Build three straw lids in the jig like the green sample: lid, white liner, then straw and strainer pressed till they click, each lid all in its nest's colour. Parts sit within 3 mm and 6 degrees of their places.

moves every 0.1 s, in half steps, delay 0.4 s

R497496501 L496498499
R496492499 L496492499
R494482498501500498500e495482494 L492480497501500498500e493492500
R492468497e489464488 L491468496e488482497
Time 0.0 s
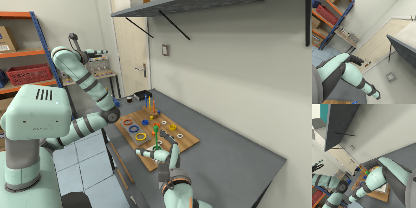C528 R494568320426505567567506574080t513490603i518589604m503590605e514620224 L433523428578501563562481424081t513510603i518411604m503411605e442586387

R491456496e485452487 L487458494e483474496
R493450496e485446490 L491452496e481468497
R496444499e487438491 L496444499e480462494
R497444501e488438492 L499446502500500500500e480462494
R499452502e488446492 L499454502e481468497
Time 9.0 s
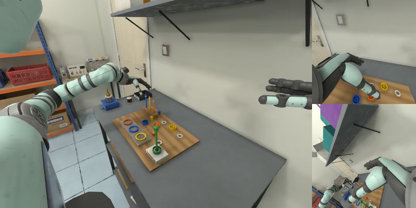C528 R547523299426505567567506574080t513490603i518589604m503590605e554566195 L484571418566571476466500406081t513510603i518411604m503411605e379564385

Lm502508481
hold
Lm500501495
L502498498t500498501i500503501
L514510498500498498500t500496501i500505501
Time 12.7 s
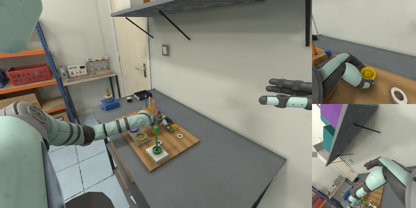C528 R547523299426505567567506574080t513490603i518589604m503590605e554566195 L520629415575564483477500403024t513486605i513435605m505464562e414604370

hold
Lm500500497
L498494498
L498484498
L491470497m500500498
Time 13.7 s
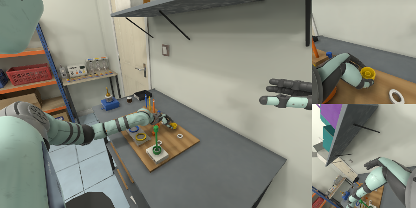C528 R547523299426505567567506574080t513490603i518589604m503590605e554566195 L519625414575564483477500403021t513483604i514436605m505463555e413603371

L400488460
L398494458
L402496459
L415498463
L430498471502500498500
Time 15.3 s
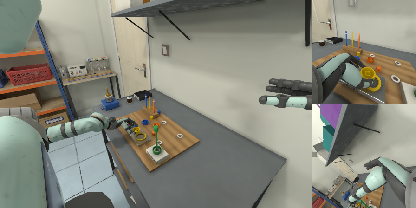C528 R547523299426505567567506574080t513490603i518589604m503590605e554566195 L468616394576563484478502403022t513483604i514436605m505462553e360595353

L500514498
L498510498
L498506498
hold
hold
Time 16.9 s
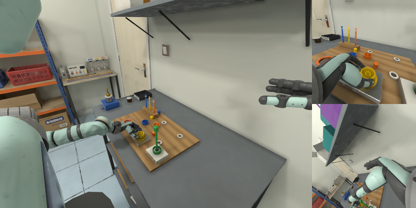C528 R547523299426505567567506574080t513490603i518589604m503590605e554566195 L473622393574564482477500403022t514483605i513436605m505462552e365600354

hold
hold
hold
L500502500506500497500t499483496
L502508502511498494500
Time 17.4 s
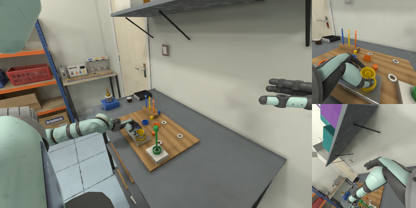C528 R547523299426505567567506574080t513490603i518589604m503590605e554566195 L473619393574564482477500403022t514484605i513436605m505462552e365598355

L500514500
L500518498504500497500
L500516500
L500514500
L498510500
L498506498
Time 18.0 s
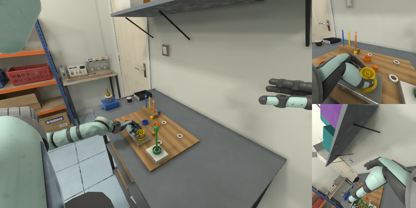C528 R547523299426505567567506574080t513490603i518589604m503590605e554566195 L473621393576563486478505403022t512483604i513436605m505462552e365601352

hold
L500504500
hold
hold
L500500500t498488498i501513498
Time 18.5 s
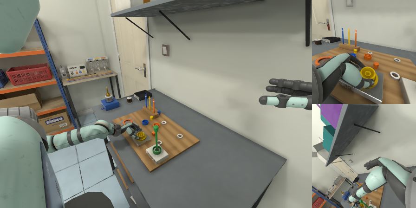C528 R546523299426505567567506574080t513490603i518589604m503590605e554566195 L474624393577563486477506403021t514483604i513436605m505462552e366603350

Lt499496500i500504500
Lt500501500i500499500
L500498500t500501500i500499500
Lt500502500i500498500
L500492500t499502500i500498500
L500478498t499506500i500495500m500500502
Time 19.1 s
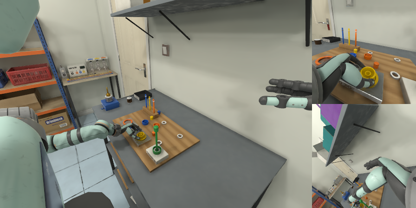C528 R547523299426505567567506574080t513490603i518589604m503590605e554566195 L473624393577563486477506403023t515484605i513435605m505462552e365602350

L501464504500498500500t498512500i500489500m500501505
L511454533499494504500t498516500i500485500m500502506
L525452563497490509500t499513500i500488500m500501506
L532474582496488511500m500500505e552478572
L533498588496488511500
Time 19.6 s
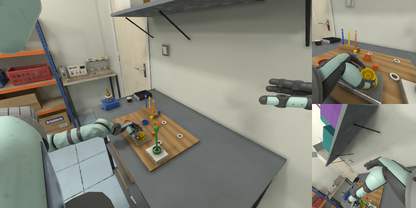C528 R547523299426505567567506574080t513490603i518589604m503590605e554566195 L474622394577563486478506403030t515489605i513431605m505463553e365602351

L529508578497490509500m500499502
L522510561499492506500
L513506540499494504500m500500501
L508502523501496504500
L504498512500496502500
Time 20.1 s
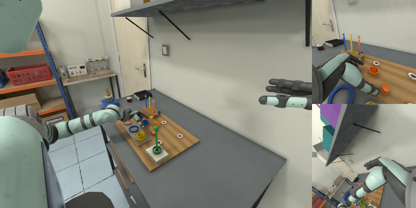C528 R547523300426505567567506574080t513490603i518589604m503590605e554566195 L481616413572569491486501401051t513504605i513417605m505464561e376598366

L500498502500498500500
hold
hold
L518514497t499498500i500502500
L538532496t499493500i500508500
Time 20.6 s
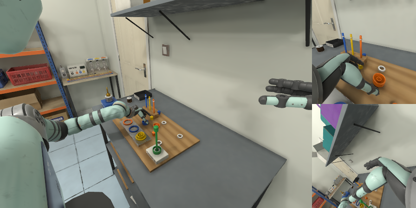C528 R547523299426505567567506574080t513490603i518589604m503590605e554566195 L484618422570571493491499400052t513504605i513417605m505464562e384597371

L541538493t500489500i500511500
L537534494502500500500t500490500i500511500
L528524495t500491500i500511500
L515516495t500491500i500511500
L508506497t500492500i500506500
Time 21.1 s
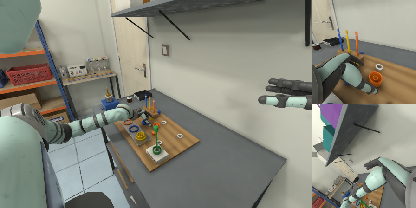C528 R546523299426505567567506574080t513490603i518589604m503590605e554566195 L490623421570571493490500400044t512500605i513422606m505464562e388600370

L504502497t500492500i500505500
Lt500501499i500505499
Lt500496499i501512498m500500498
Lt501489498i502517496m500500497
Lt501486498
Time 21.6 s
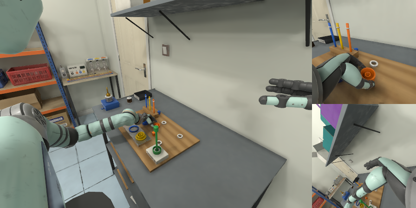C528 R547523299426505567567506574080t513490603i518589604m503590605e554566195 L496628420570571494491500400025t513487605i513436606m505464562e395604368

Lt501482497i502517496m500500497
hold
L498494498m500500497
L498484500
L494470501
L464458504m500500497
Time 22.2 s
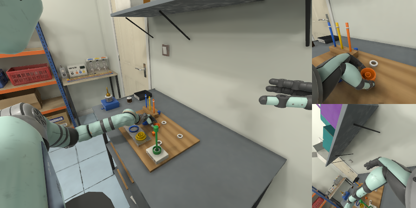C528 R547523299426505567567506574080t513490603i518589604m503590605e554566195 L496629420570571494491500400023t513488605i513440605m505464559e395604368

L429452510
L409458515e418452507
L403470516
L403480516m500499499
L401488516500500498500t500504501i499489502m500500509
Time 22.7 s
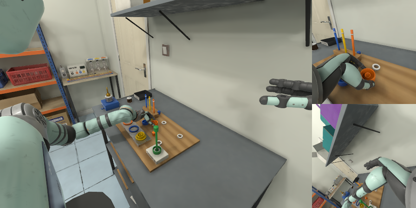C528 R547523299426505567567506574080t513490603i518589604m503590605e554566195 L490622421570571494491500400023t513488605i513440605m505463555e392602369

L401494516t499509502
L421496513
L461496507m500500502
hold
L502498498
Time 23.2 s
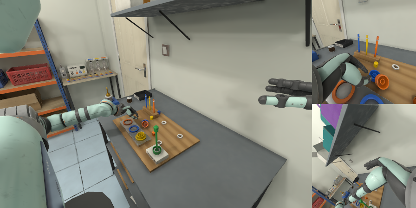C528 R546523299426505567567506574080t513490603i518589604m503590605e554566195 L464616426571570494491500400007t513476603i514448604m506464558e369589368

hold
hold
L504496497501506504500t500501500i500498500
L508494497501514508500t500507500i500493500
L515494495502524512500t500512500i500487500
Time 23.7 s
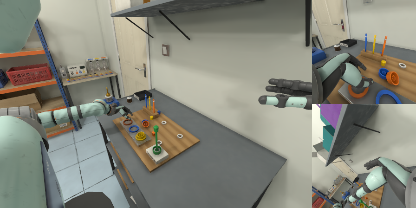C528 R547523300426505567567506574080t513490603i518589604m503590605e554566195 L456616427571570494491500400017t513482604i513440605m506464562e361583365

L520492497503528516500t500517500i500484500
L520490497505530517500t500517500i500484500
L519490495507530517500i500489500
L517488495507530515500
L517488495507530515500
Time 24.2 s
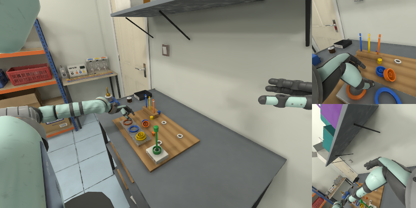C528 R546523299426505567567506574080t513490603i518589604m503590605e554566195 L459616427564575486478500403030t512490604i513431605m506464562e362577370

L519488495509530515500
L519488495509530515500
L519488493509530515500
L521490492510530514500
L519490493512530514500
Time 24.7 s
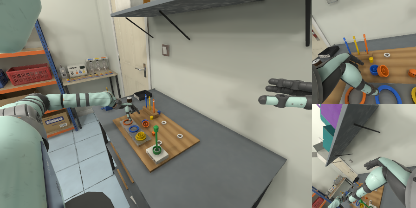C528 R546523299426505567567506574080t513490603i518589604m503590605e554566195 L464614426546585475451501413052t512504604i513417605m506464562e368565379

L519488493512530512500
L519488493512528510500
L519490495514528510500
L519490493516530510500
L519490493516530510500
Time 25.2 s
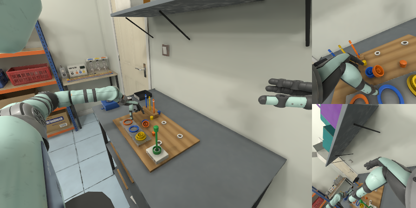C528 R547523299426505567567506574080t513490603i518589604m503590605e554566195 L469613424526593473428500430052t513505604i513417605m506464562e376566383

L519490493515530508500
L519490491515530508500
L519490491515528508500
L517492491515528506500
L515494493513524504500
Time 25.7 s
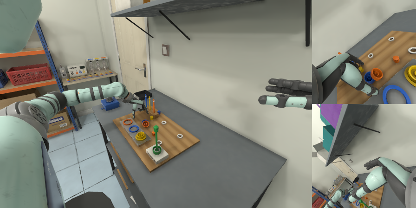C528 R547523299426505567567506574080t513490603i518589604m503590605e554566195 L474611423511598481412500453052t513505604i513417605m506464562e383567386

L511494494511520502500
L507494495508514501500
L504496497506508501500
L502496498
hold
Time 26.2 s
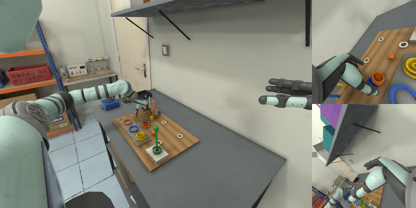C528 R547523299426505567567506574080t513490603i518589604m503590605e554566195 L479610422502600493403500477052t513505604i513417605m506464562e390568388

hold
L501526496t500496500i500503500
L503556493t500491500i500508500
L501560494t500488500i500512500
L499550496502502500500t500488500i500511500
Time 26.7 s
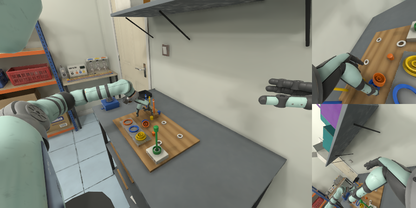C528 R547523299426505567567506574080t513490603i518589604m503590605e554566195 L480610422501600496402500483052t513505604i513417605m506464562e391569388

L497536496t500488500i500511500
L497524496t500489500i500511500
L500512498t500498500i500503500
L500504498t501494499i501507499m500500498
Lt501488498i501512498m500500497
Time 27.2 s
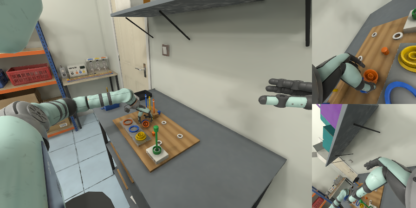C528 R547523299426505567567506574080t513490603i518589604m503590605e554566195 L480623421501600497401500483032t513491605i513430606m506464562e392575386

Lt501485497i501515497
Lt501483497i501517497m500500497
Lm500500497
hold
Li503517496m500500497
